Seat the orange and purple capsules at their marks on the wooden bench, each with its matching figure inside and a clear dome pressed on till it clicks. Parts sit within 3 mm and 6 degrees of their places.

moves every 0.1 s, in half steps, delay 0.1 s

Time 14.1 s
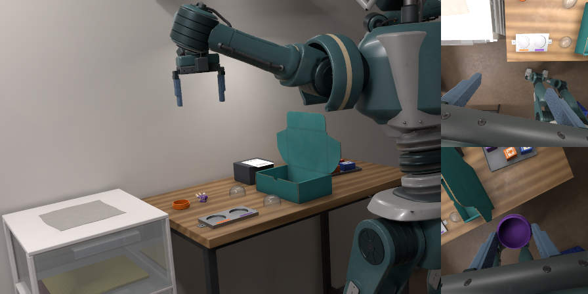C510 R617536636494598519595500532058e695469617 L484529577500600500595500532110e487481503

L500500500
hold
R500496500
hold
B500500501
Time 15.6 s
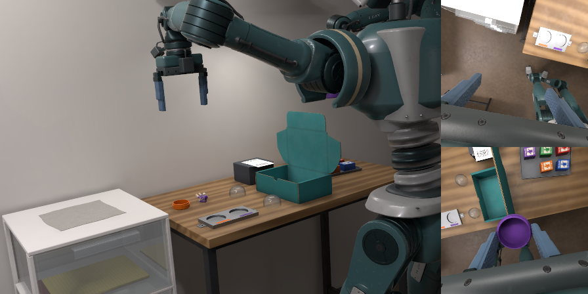C510 R582536643488598516581500558058e661469647 L472529547500600500581500559110e497481476

B520499580
B520499582
B521499583
B521499583
B520499583
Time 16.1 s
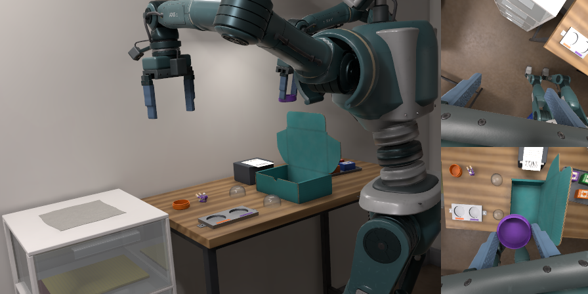C510 R546536638484598512560500580058e620469666 L470529514500600500560500580110e514481454

B519499580
B519499575
B518499571
B516499564
B514499558
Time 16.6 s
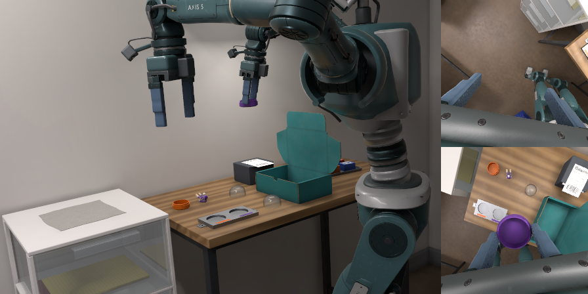C510 R514536624481598507535500594058e580469672 L477529483500600500534500594110e535481439

B513499551
B511499543
B508499534
B506499524
B503500514
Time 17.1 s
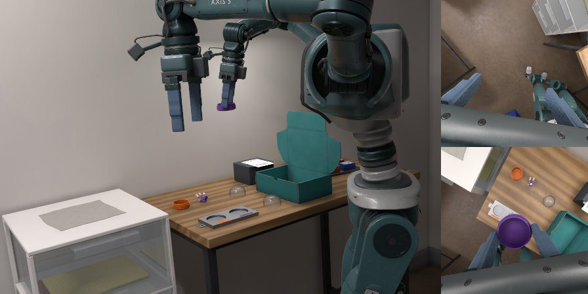C510 R502536615481598505523500597058e558469671 L483529470500600500522500598110e548481433

hold
hold
hold
hold
hold
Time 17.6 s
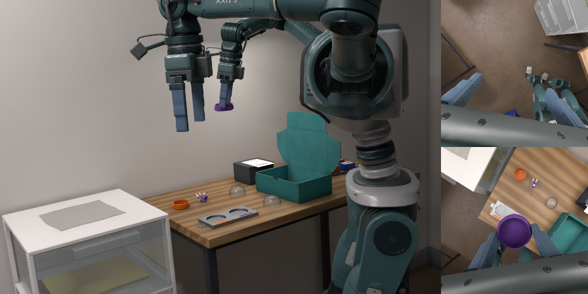C510 R501536614481598504522500598058e557469670 L483529469500600500521500598110e548481433

hold
R502520500
R502546498
R502580498500506500500
R502606498500510500500e460528490
R503622495500512500500e451532486
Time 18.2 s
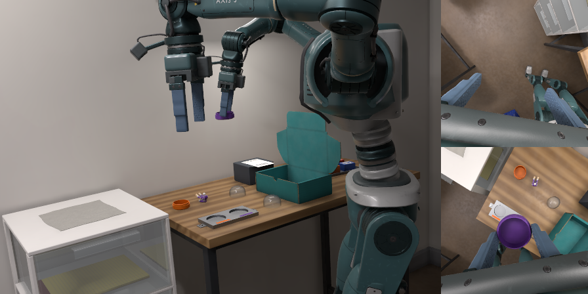C510 R501552613481598505526500597058e552473670 L483529469500600500521500598110e548481433

R503628495500514500500e444556491
R505632495500516500500e440580496
R503632495500516500500e447600501
R503630495500516502500e452602494
R507626493500514502500e465608496
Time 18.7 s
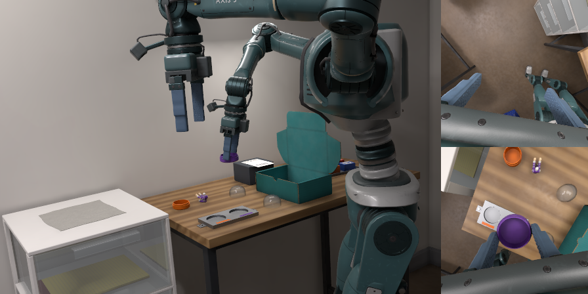C510 R502586612482598508539500592058e537494668 L483529469500600500521500598110e548481433

R514614484500512500500e470598489
R518598477500512500500
R516570477
R513544482
R506522489
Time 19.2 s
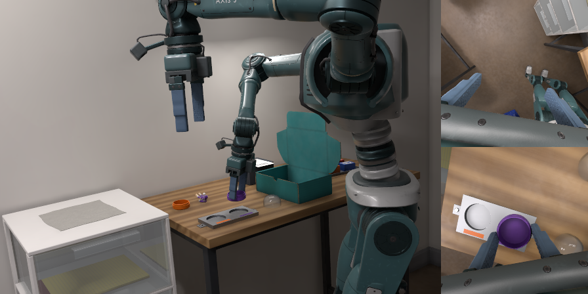C510 R506609607482598510546500589058e531513663 L483529469500600500521500598110e548481433

hold
hold
hold
R498514500
R498528500
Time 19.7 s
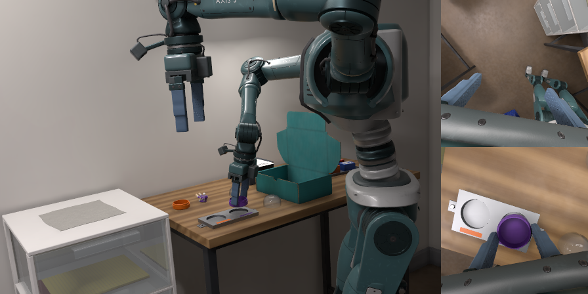C510 R506610606482598509546500589058e530515662 L483529469500600500521500598110e548481433

R498530500
R500524500e504528501
R500518500e509530507
R500516500e510524509
Re505512503
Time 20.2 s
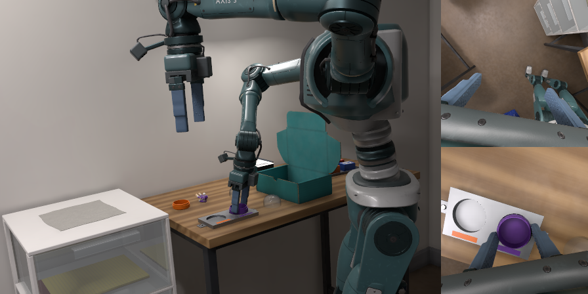C510 R506616606482598509546500589058e531521662 L483528469500600500521500598110e548481433

R500502500
hold
hold
hold
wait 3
R502502500500500500518
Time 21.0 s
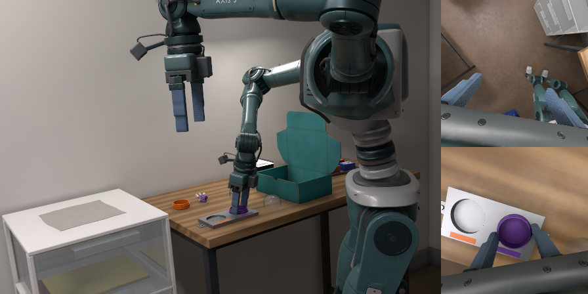C510 R506617606482598509546500589058e531522663 L483529469500600500521500598110e548481433

hold
hold
hold
R498488500
R498470500
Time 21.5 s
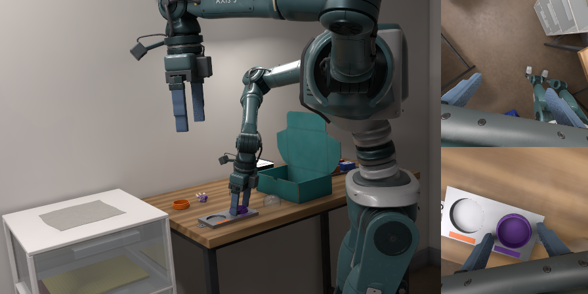C510 R506616606482598509546500589076e531522663 L483529469500600500521500598110e548481433

R484454511498508500500
R456448529500524500500
R431458548498540498500
R416476556495554495500
R409490562488562490500
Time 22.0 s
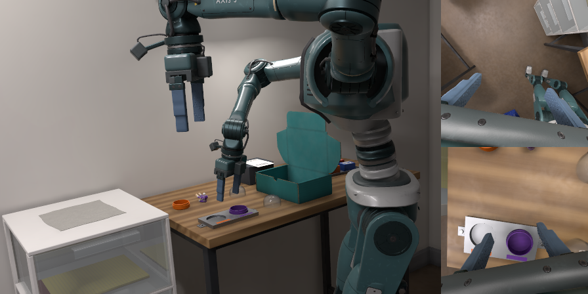C510 R491606616488599511572500570076e533515666 L483529469500600500521500598110e548481433

R409498562482566487500
R409500562480566487500
R409502562482564491500
R411502561489560498500
R411504561496558501500
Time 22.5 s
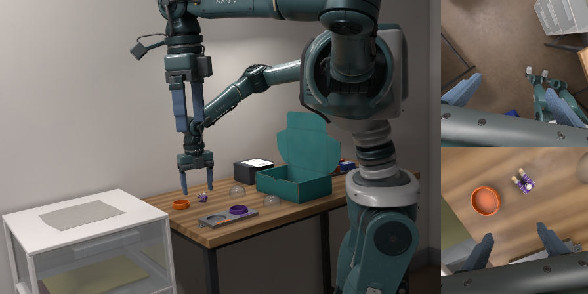C510 R467606632500600499598500519076e531521662 L483529469500600500521500598110e548481433

R429512548500542500500
R456524529502522502500
R482526513502506502500
R495514505
R498504502
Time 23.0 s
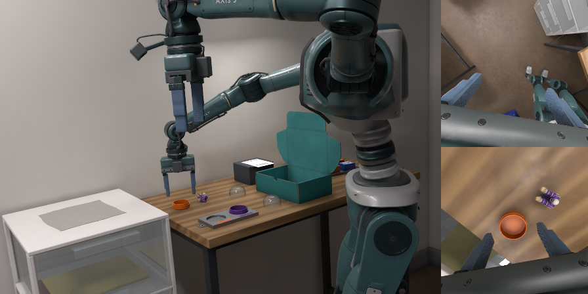C510 R458610637500600500600500504076e526526654 L483529469500600500521500598110e548481433

hold
hold
R498518498
R495534497
R497540496
R498532498
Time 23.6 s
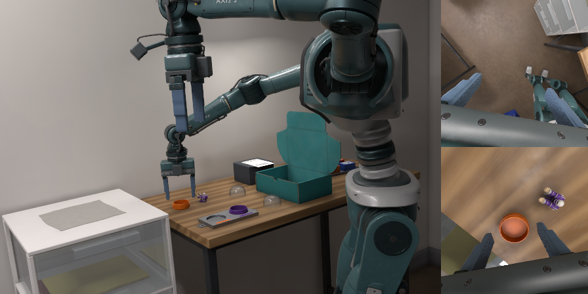C510 R458616637500600500600500504076e525530651 L483529469500600500521500598110e548481433

R500520500
hold
hold
hold
R500500500502500500480
hold
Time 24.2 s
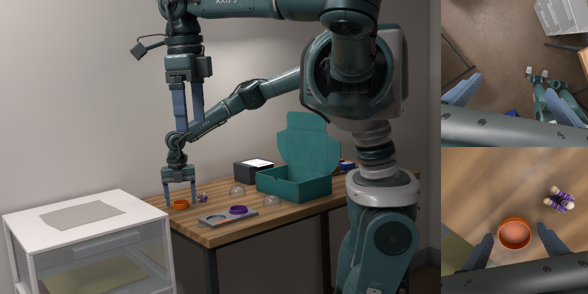C510 R458619637500600500600500504073e525532649 L483529469500600500521500598110e548481433

R500500500500500500500
hold
R500496500500500500495
R500480498
R503460495500504500500
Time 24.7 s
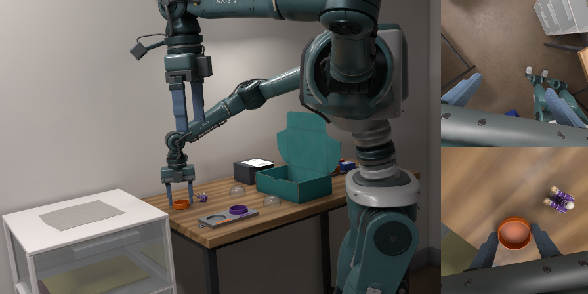C510 R458617637500600500600500504058e525531650 L483529469500600500521500598110e548481433

R515442479500516500500e507450533
R531436456500532500500
R546448434500548500500
R555470418500560500500
R560488411498564500500
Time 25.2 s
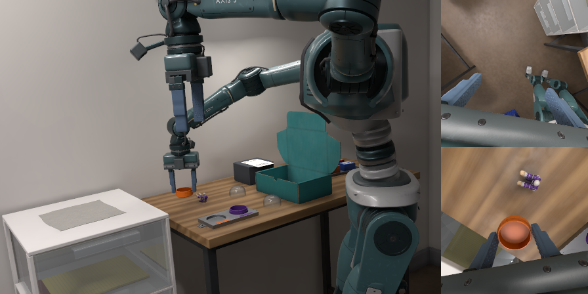C510 R467604624499600501596501472058e527519658 L483529469500600500521500598110e548481433

R561496413498564500500
R563502413498566500500
R560504411500564500500
R559516413500560500500
R552530424500552500500
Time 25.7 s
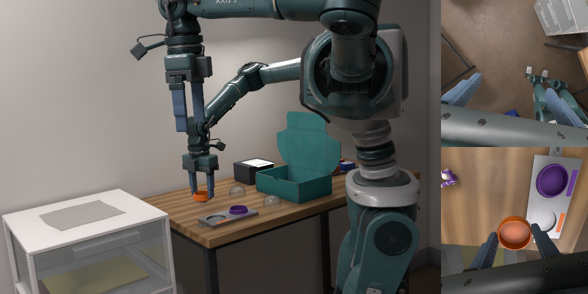C510 R483605601500600501566501425058e525518655 L483529469500600500521500598110e548481433

R533540454498532500500
R513542482498514500500
R502528500
hold
hold
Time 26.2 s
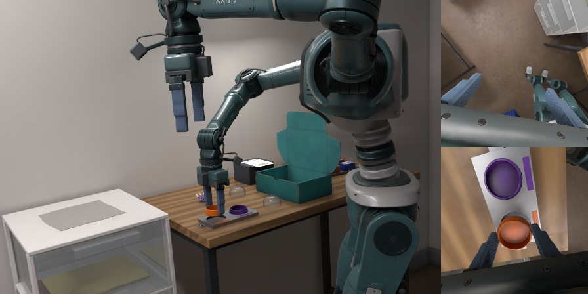C510 R488613595500600500554501416058e524523652 L483529469500600500521500598110e548481433

hold
hold
hold
R498498500
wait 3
R502510498e497502494
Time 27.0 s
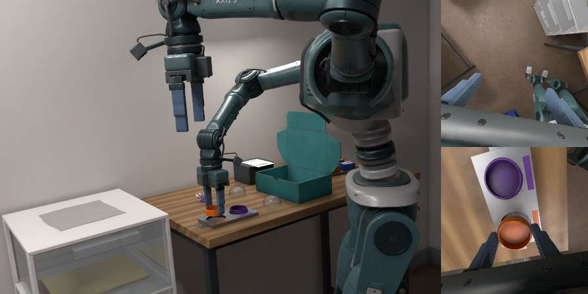C510 R488612595500600500554501416058e524523652 L483529469500600500521500598110e548481433

R504520497500500498500e497506492
R504522499
R500518502
R500514500
R500512500
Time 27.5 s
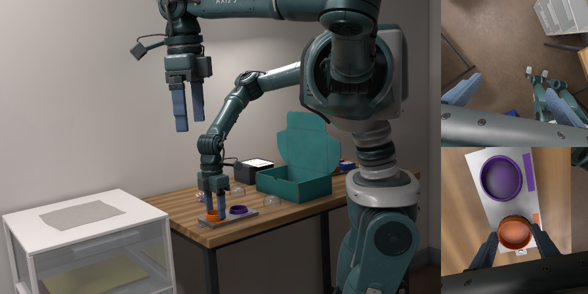C510 R488617595500600500554500416058e524525650 L483528469500600500521500598110e548481433

hold
R500502500
hold
hold
R500502500500500500510
hold
